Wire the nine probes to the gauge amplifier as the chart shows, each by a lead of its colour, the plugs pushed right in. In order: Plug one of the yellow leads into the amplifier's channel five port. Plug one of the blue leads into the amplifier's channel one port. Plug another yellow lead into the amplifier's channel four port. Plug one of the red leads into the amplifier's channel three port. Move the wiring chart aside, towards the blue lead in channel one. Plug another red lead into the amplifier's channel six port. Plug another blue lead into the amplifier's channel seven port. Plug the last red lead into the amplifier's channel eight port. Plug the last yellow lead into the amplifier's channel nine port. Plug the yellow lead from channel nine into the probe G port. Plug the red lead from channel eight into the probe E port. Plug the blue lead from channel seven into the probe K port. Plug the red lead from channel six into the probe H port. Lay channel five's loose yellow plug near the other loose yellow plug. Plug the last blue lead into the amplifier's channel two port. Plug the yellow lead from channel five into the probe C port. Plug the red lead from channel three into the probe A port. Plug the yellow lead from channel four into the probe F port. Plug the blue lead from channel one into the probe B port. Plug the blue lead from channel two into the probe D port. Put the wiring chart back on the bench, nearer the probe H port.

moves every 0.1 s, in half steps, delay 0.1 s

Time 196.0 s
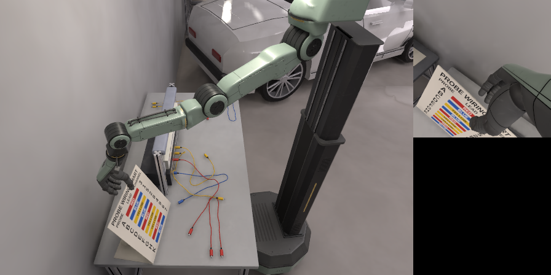C542 R416706406534594500406534500049t519518650i526597652m506575642r484580642e501635451

Rt501480497i496516496m502492464r502483453
Rm501497485
Rm500498492r500499492
Rr500501495
Rm500500497
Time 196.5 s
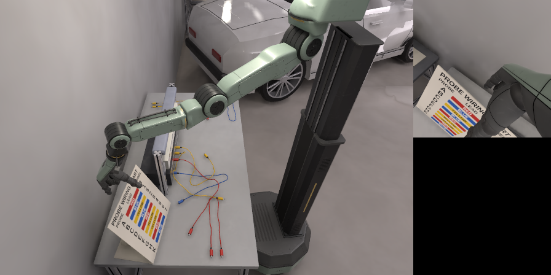C542 R416706406534594500406534500080t520488648i520622649m508552593r487547584e501635451

R502500498t500501501i500497501
R508500491498498500500t500505501i500493501
R516502479496496499500t500508501i500491500
R530504461494492499500t500511501i500490500
R545506448492490498500t500509500i500491499
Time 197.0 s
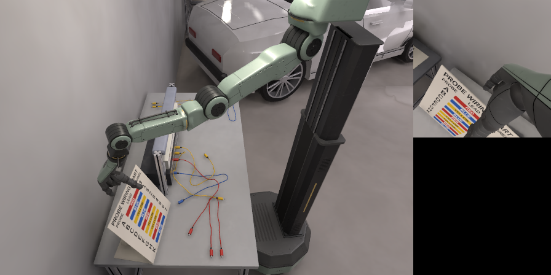C542 R418706404534594499406534498073t520492648i520614650m508552590r487548580e502638451

R557512440490488498500t500506499i500490500
R566516435486486497500t499505498i499490494
R569520438486484499500t499507500i500490489
R572524443486484499500t500508499i502491484
R574526445485486501500t500509495i502492487
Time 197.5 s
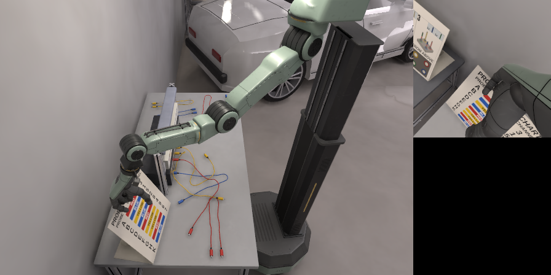C542 R434710387535593494407534483050t519505649i519596644m508552590r487548580e513653448

R577528450485486501500t501511487i502491492
R580530454485486501500t502511481i501491497
R581530459483486503500t502509485i501494499
R583530463483488503500t501509493i500495500
R579530469485490503500t500509498i500496500
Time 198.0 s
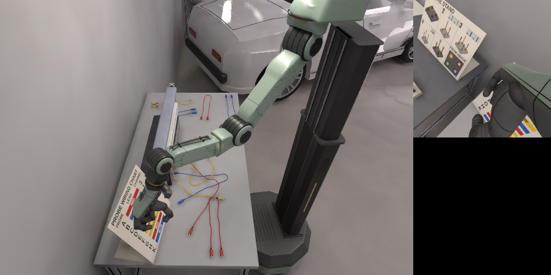C542 R456717373534593486410528466026t522523630i523583630m508552590r487548580e528671449

R574528474485490503500t500508500
R563522482487492502500t500503500
R543514490492494500500t500501500
R524508494t500502500
R509502498498498500500t501500499i501498499r500500499
